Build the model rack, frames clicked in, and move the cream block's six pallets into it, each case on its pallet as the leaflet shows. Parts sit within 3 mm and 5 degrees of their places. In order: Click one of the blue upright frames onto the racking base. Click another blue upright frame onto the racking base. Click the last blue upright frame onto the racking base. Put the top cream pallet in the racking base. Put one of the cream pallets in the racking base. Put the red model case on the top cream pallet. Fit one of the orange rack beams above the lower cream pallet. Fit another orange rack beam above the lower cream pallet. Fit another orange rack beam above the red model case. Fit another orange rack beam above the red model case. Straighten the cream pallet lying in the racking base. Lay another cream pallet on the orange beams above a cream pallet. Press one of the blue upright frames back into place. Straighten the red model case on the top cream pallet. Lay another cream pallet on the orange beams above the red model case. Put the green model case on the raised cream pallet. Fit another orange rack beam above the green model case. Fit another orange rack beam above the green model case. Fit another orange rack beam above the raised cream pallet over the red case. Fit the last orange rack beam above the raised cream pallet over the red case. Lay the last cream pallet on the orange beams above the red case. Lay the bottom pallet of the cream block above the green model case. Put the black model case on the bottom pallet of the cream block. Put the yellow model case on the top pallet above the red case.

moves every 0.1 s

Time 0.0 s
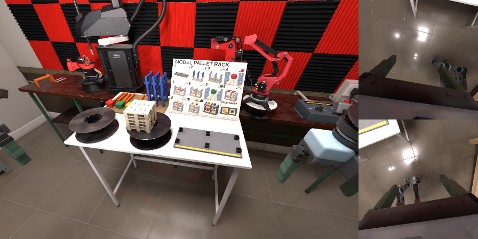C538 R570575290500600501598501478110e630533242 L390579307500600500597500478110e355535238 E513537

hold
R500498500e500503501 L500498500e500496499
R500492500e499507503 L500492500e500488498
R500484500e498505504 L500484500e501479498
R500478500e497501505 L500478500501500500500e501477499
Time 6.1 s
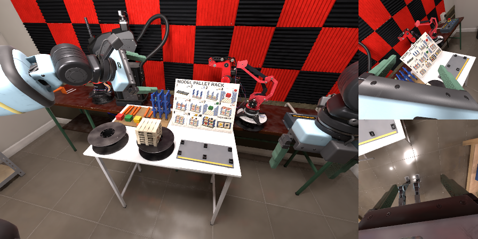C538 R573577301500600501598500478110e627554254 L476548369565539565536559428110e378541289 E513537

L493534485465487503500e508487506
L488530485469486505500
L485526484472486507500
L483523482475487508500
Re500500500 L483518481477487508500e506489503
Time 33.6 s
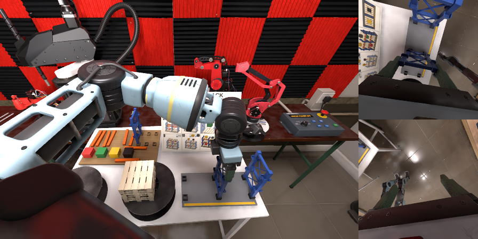C540 R619576237500600501590500456110e632546164 L539610316513599502502502400087e456541328 E527540

hold
L501500500
hold
hold
L500498500
L500497500
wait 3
L501498500
L500499500500500500517
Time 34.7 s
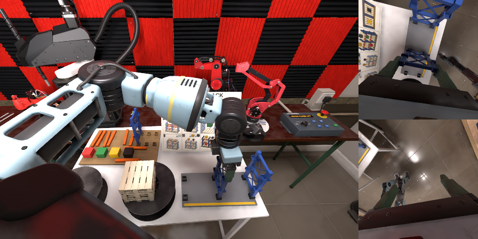C540 R619576237500600501590500456110e633545164 L539610316513599502502502400087e456542328 E527540

hold
hold
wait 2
L500501500
hold
hold
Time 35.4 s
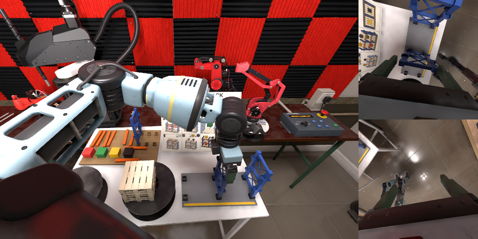C540 R619576238500600501590500456110e633546165 L539610316513599502502502400104e456542328 E527540

L500489499
L498478501
L491473507
L481475513
L469484522
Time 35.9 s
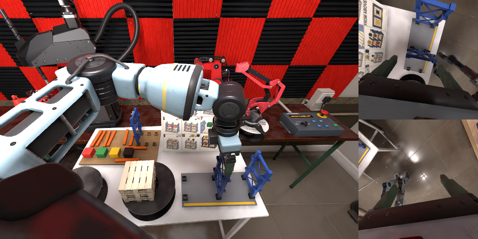C540 R619576238500600501590500456110e632546165 L535599319513599502502502400104e450537328 E527540

L461493528
L457497531
L457497531e458499498
L458498531
L458498530500501500500
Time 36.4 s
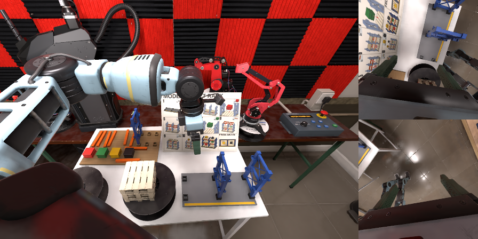C540 R620577238500600501590500456110e633546165 L513597336513599502502502400104e428538328 E527540

L457499530
L457496531
L458497531e469500491
L458497531e471498490
L458497530
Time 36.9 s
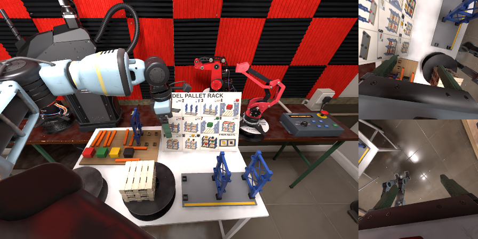C540 R619577238500600501590500456110e633546165 L489595352513599501501501400104e409539323 E527540

L457496530
L457498531500501501500
L458498531
L458498531e487500493
L457497530e488499493
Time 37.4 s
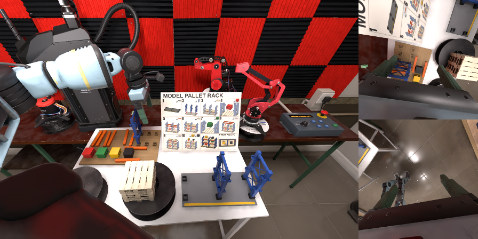C540 R619577238500600501590500456110e633546165 L465594368512599501500501400104e399541318 E527540

L458497529e491501495
L461500528e494501496
L470507523
L480514516
L489517508
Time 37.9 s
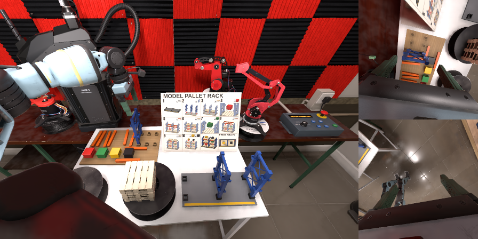C540 R619577238500600501590500456110e633546165 L447597381512599500500500400104e396542317 E527540

L496513503
L500508500
hold
L500500500
hold
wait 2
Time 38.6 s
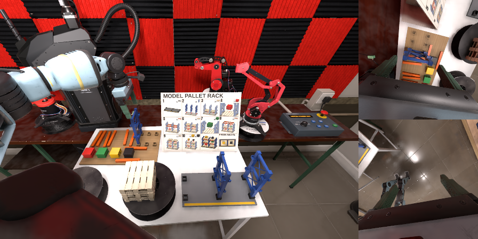C540 R619577238500600501590500456110e633546165 L446600382512599501500501400104e396544317 E527540

L500507500500501499500
L500514501
L500519501
L500519500
L500515500
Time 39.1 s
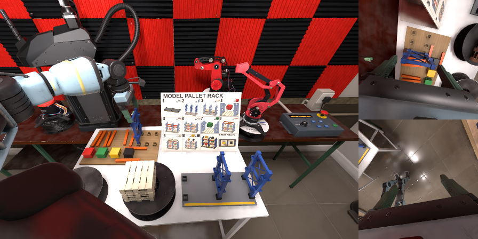C540 R619577238500600501590500456110e633546165 L446608382513599501499501400104e396547317 E527540

L500510500
L500505500
hold
hold
L500500500500500500476
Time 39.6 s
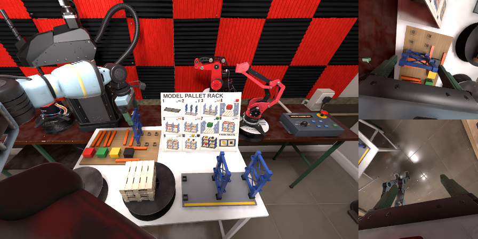C540 R619577238500600501590500456110e633546165 L446610382513599501499501400104e396548317 E527540

hold
hold
hold
hold
hold
L500489500500500500490
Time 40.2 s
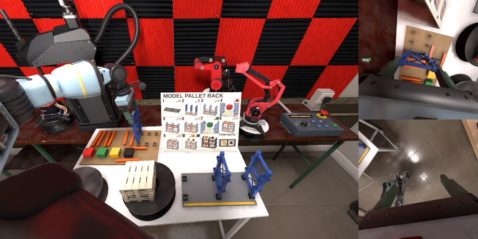C540 R619577238500600501590500456110e633546165 L446610382513599501499501400087e396548317 E527540

L501478499
L505472496
L510473490e497488497
L520477480
L530483471
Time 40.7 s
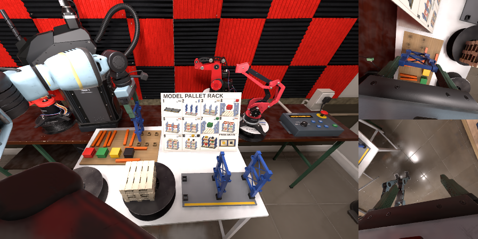C540 R619577238500600501590500456110e633546165 L453597376513599501500501400087e395543316 E527540

L535488466
L537489464
L537489464499499499500e504493502
L537489464e508491504
R500500500 L537491463e512492506
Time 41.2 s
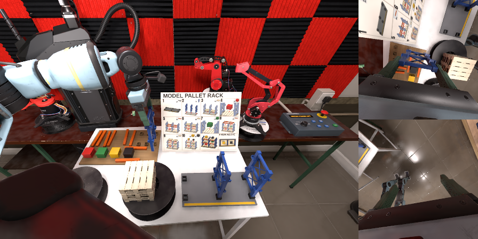C540 R619577238500600501590500456110e633546165 L473591356513599501501501400087e397540317 E527540

L537492462
L536494461
L535496460500500500500
L534497460e522492509
L534499459e524491509
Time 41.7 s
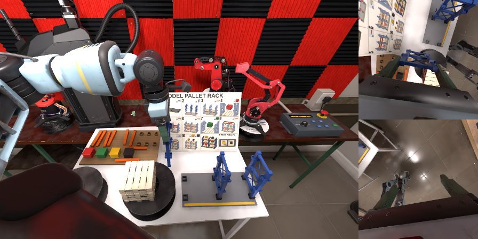C540 R619577238500600501590500456110e633545164 L492588335513599502501502400087e406536321 E527540

L532503459e526494509
L530507460500499500500
L524514467
L519517475
L511519484
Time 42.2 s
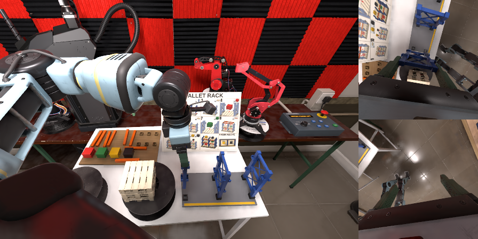C540 R619577238500600501590500456110e633546165 L506594317513599502502502400087e420535326 E527540

L506519491
L502518496
L501518498
L501516500e501505501
L500513500
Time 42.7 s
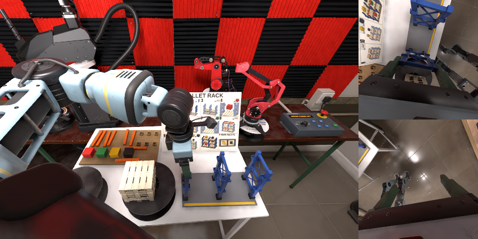C540 R619577238500600501590500456110e633546165 L507604315514599502502502400087e423540327 E527540

L500507500
hold
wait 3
L499500500
hold
L499501500
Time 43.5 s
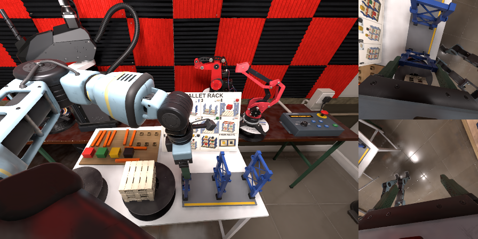C540 R619577238500600501590500456110e633546165 L506605315514599502502502400087e423540328 E527540

L499502500
L499503500
L500504500
L500505500
L500506500
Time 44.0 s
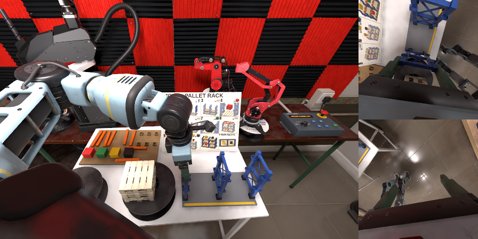C540 R619577238500600501590500456110e633546165 L506607315514599502502501400087e423542328 E527540

L500506500
L500506500
L500506500
L500506500
L500507500
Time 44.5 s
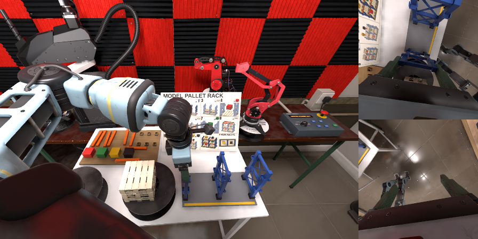C540 R619577238500600501590500456110e633546165 L506610316514599502502502400087e423543328 E527540

L500510501
L500512501
L500514501
L500500501
hold
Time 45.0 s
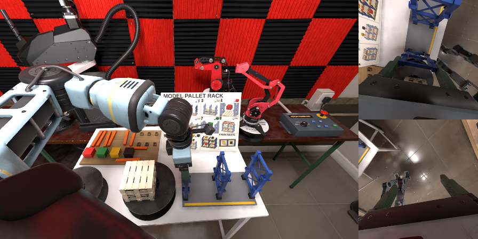C540 R619577238500600501590500456110e633546165 L506610316514599502502502400087e423543328 E527540

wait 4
L500499501
L500497501
hold
hold
hold
L500498501
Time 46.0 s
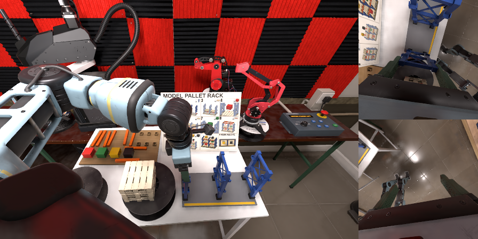C540 R619577238500600501590500456110e633546165 L506610315514599502502501400087e423543328 E527540

L500499501500500500517
hold
hold
hold
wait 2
L500489500
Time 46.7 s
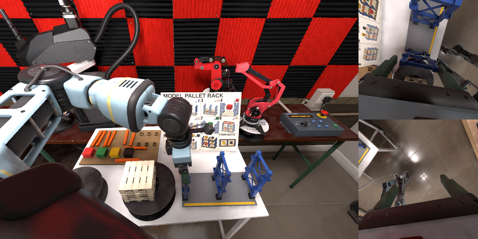C540 R619577238500600501590500456110e633546165 L506609316514599502502502400104e423543328 E527540

L499478500500499500500
L496474500500495500500
L492477501500491500506
L487486502501487500500
L484495503501483499500e484495495
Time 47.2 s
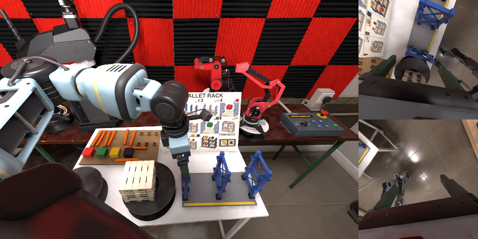C540 R619577238500600501590500456110e633546165 L503598316514599504515502401110e419538326 E527540

L483501504501482499500e482498495
L484501504501482499500e484499495
L483501503501482499500
L483501503501482499500
L483501503501482500500
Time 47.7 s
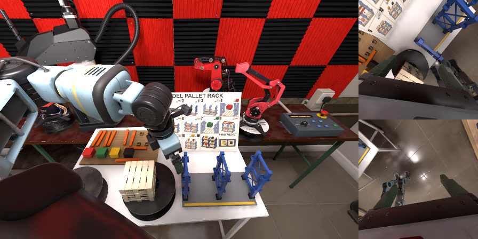C540 R619577238500600501590500456110e633546165 L494599318514598511547503412110e409538323 E527540

L483501503501482500500
L483501504501482499500
L483501504501482499500
L483501503501482499500
L483501503501482499500
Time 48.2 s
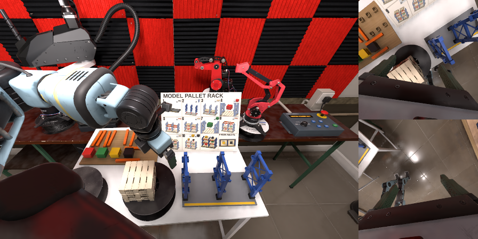C540 R619577238500600501590500456110e633546165 L485599320510598517575504433110e402540320 E527540

L483501503501482499500e488499493
L483500503501483500500
L483500503501483500500
L483501503501482499500
L483501503501482499500
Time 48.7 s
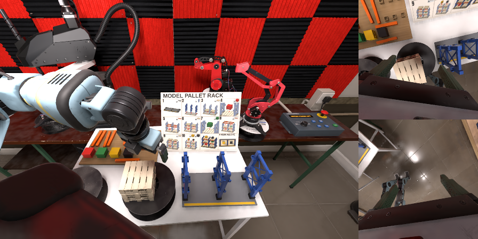C540 R619577238500600501590500456110e633546165 L475599321505597522593504462110e395540316 E527540

L483501503501482499500
L482501503501482499500
L483501502500482499500
L485500502500484500500
L487500502501487500500
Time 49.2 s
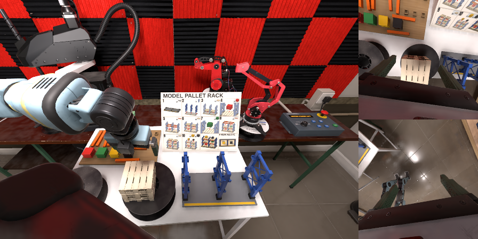C540 R619577238500600501590500456110e633546165 L466600323499597524600502495110e389542312 E527540

L490500502501490500500
L494500501500494500500
L498500500
L499501500500499500500
hold
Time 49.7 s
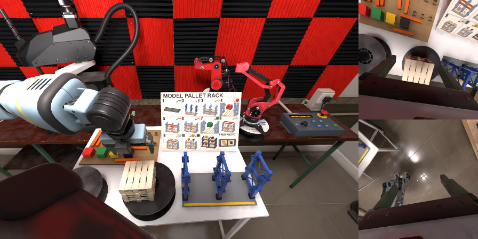C540 R619577238500600501590500456110e633546165 L463600323497597525600502505110e387543310 E527540

L500500500
B499499500
B493495500
B483488500
B472480500
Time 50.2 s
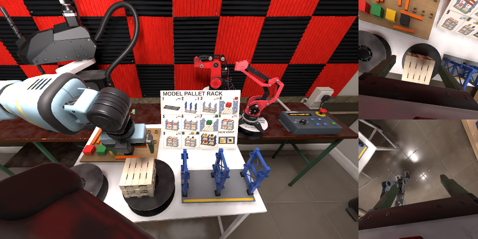C541 R619576237500600500590500456110e633545165 L463600323497597524600502505110e387542311 E527540

B466474500
B464473500
B468476500
B478483500
B490492500
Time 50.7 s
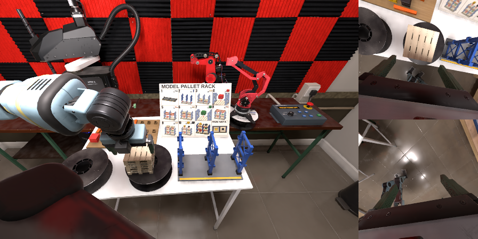C540 R619577238500600501590500456110e632546167 L463599323497597525600502505110e386543312 E527540

hold
hold
hold
hold
hold
